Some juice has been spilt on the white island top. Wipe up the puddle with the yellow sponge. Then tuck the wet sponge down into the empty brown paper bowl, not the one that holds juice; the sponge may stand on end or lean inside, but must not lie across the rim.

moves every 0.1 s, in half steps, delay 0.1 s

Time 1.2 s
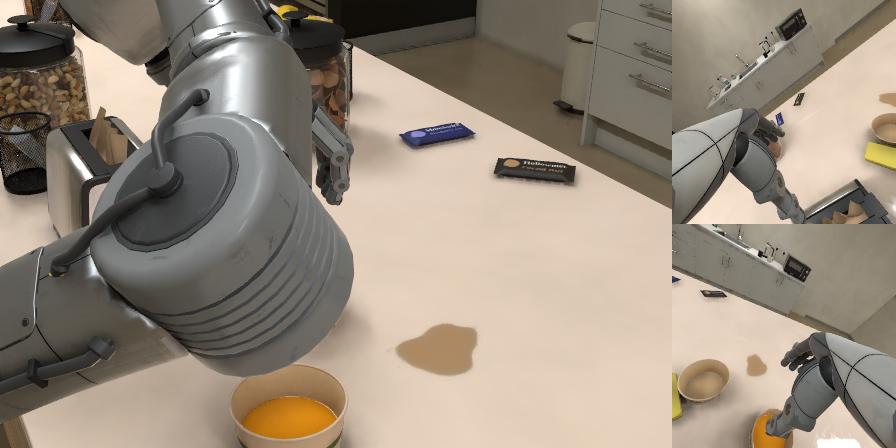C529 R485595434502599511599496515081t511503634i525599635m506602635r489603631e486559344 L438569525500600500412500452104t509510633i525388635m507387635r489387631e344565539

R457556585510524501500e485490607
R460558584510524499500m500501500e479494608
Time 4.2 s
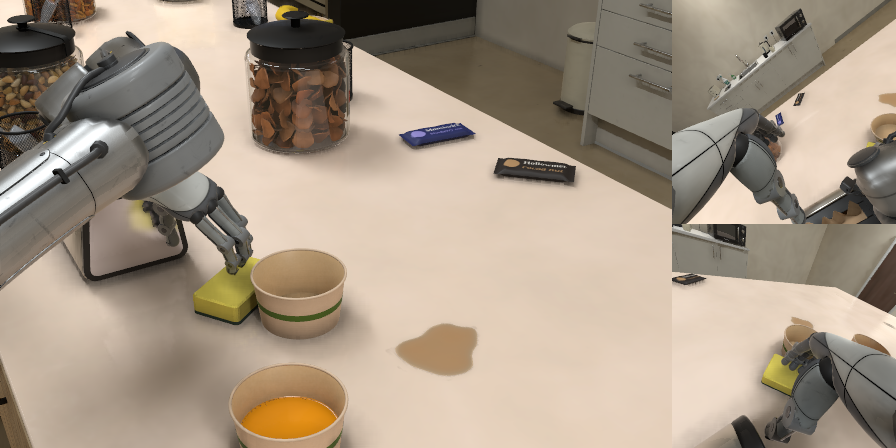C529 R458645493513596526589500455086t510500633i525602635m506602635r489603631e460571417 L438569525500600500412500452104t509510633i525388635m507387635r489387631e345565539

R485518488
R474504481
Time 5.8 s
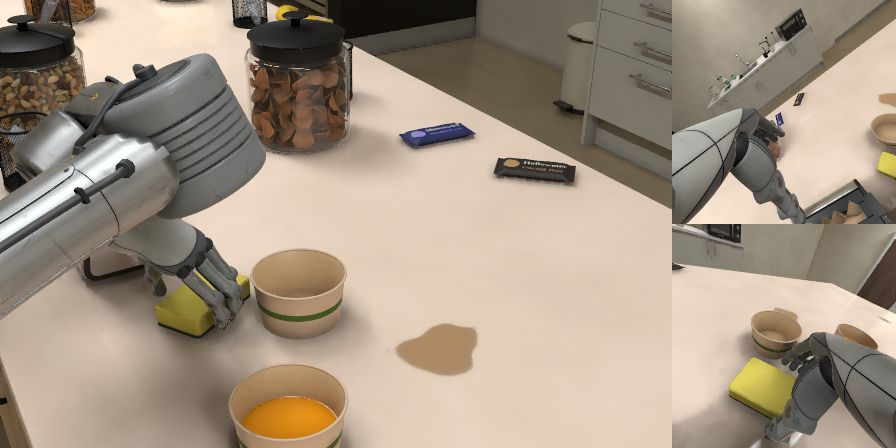C529 R457650473513596526589500455086t510500633i525602635m506602635r488603631e470570406 L438569525500600500412500452104t509510633i525388635m507387635r489387631e345565539

hold
hold
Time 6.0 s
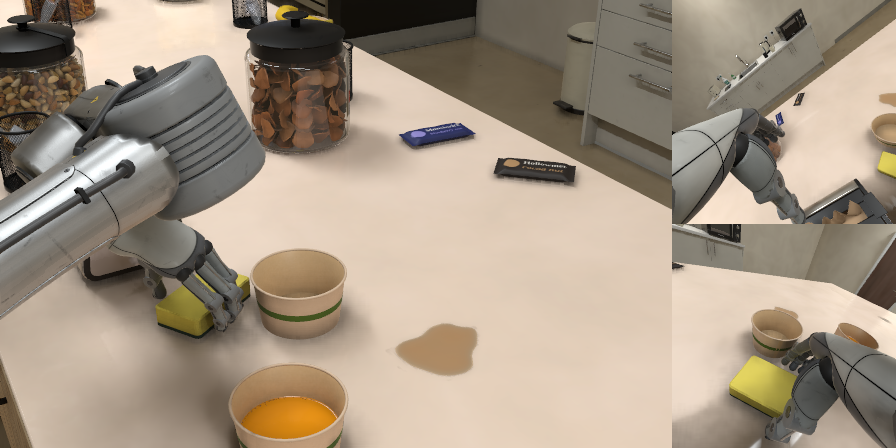C529 R456651473514596526589500455086t510500633i525602635m506602635r488603631e470571407 L438569525500600500412500452104t509510633i525388635m507387635r489387631e345565539

hold
hold
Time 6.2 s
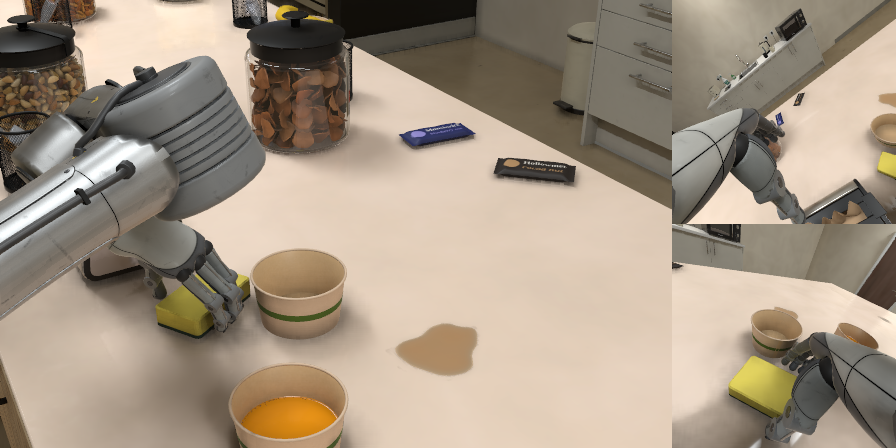C529 R457651473513596526589500455086t510500633i525602635m506602635r488603631e470571407 L438569524500600500412500452104t509510633i525388635m507387635r489387631e345565539

hold
hold
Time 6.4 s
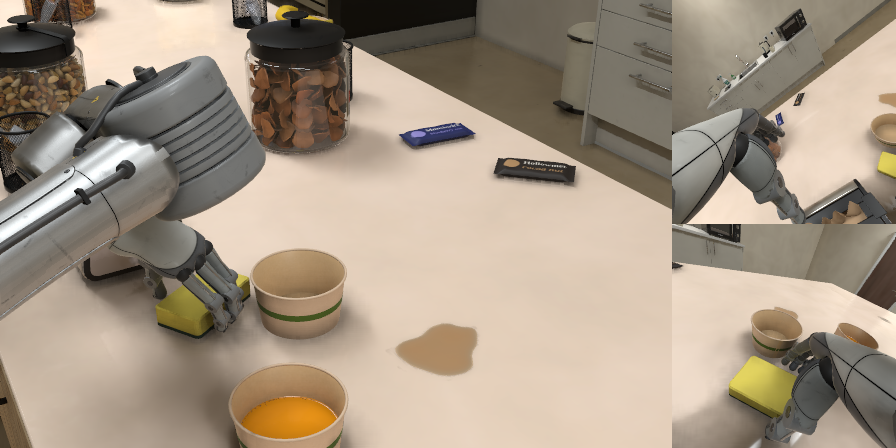C529 R457651473513596526589500455086t510500633i525602635m506602635r488603631e470571407 L438569524500600500412500452104t509510633i525388635m507387635r489387631e345565539

hold
R498498498
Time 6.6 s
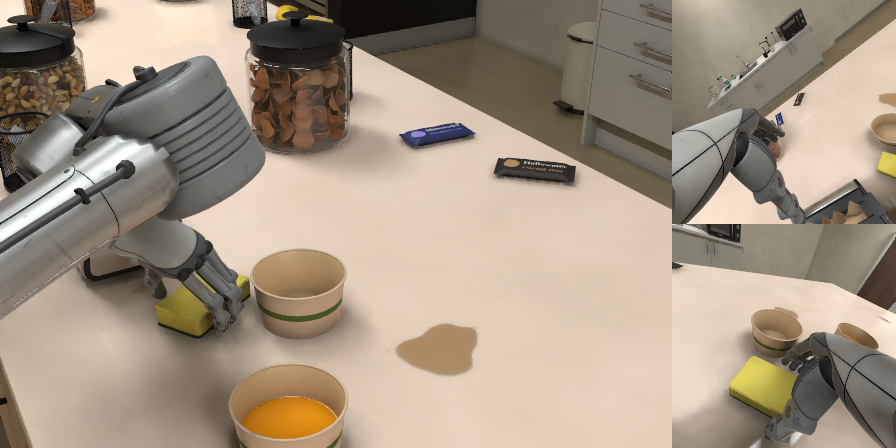C529 R457651473513596526589500455086t510500633i525602635m506602635r488603631e470571407 L438569525500600500412500452104t509510633i525388635m507387635r489387631e345565539

hold
hold
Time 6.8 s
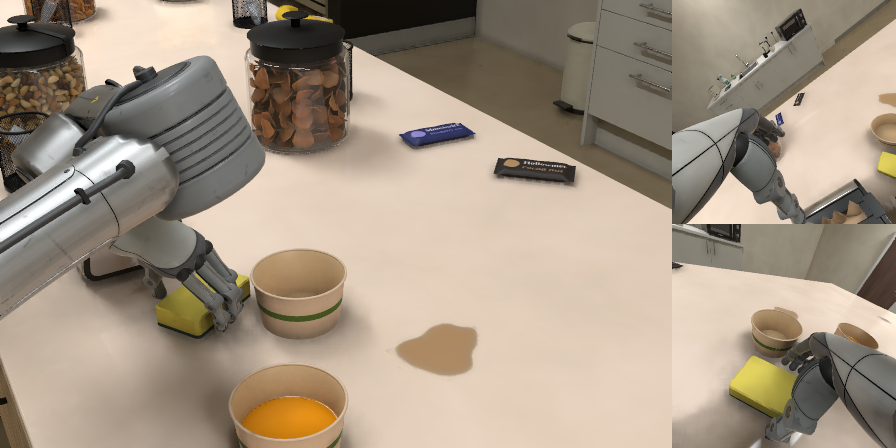C529 R456651473513596526589500455086t510500633i525602635m506602635r488603631e470571407 L438569524500600500412500452104t509510633i525388635m507387635r489387631e345565539

hold
R498500498500504500500t501505500i500497500m501496500r500496500
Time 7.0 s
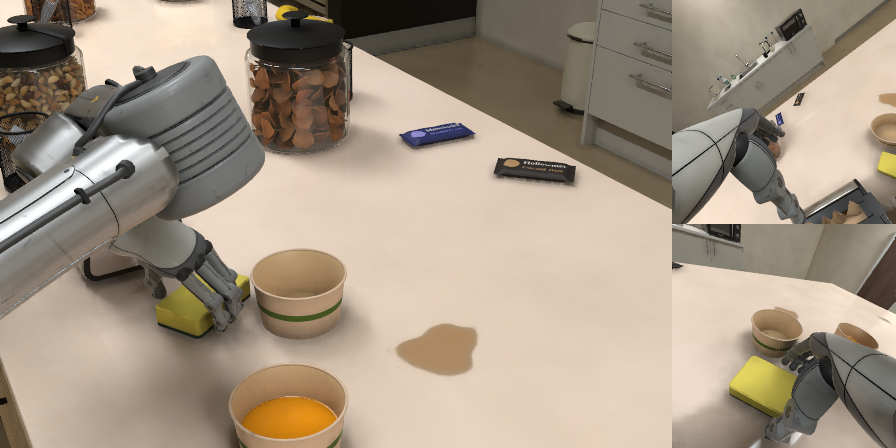C529 R456651473513596526589500455086t510500633i525602635m506602635r488603631e470571407 L438569525500600500412500452104t509510633i525388635m507387635r489387631e345565539

R496502498500506500500t501509500i500493500m501493500r500493500
R496504498500506500500t502511500i500490500m500490500r500490500
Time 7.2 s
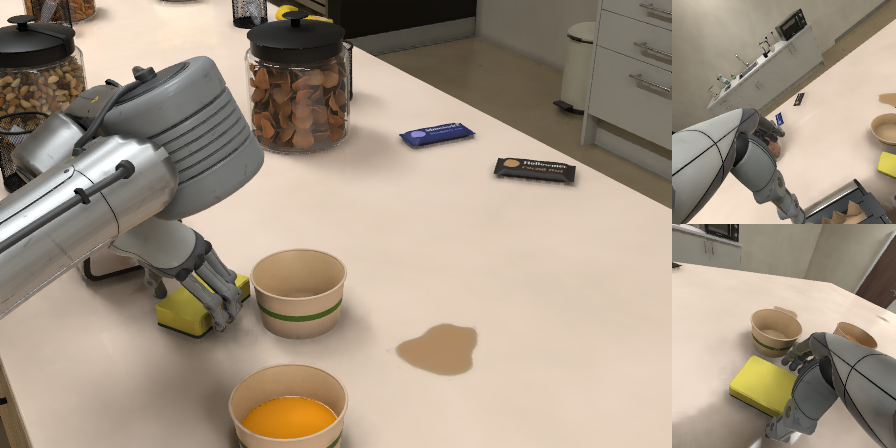C529 R456651473514596526589500454084t510501633i525601635m506601635r488602631e469571407 L438569524500600500412500452104t509510633i525388635m507387635r489387631e345565539

R498502498500506500500t502511501i500490500m500490500r500490500
R499502496t502511501i500490500m500489500r500489500
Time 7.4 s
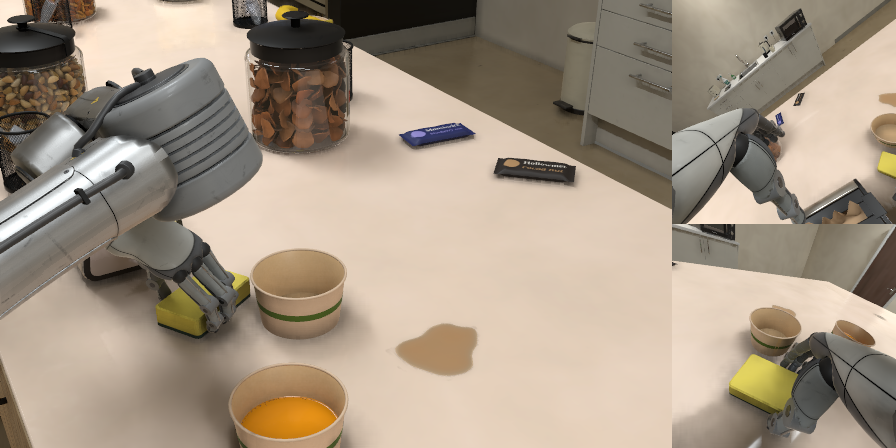C529 R456652473514596525587500451067t512510633i525593635m507593635r488594631e469572408 L438569525500600500412500452104t509510633i525388635m507387635r489387631e345565539

R499502496t501504500i500495500m500495500r500495500
R498502498t500503500i500495500m500495500r500495500
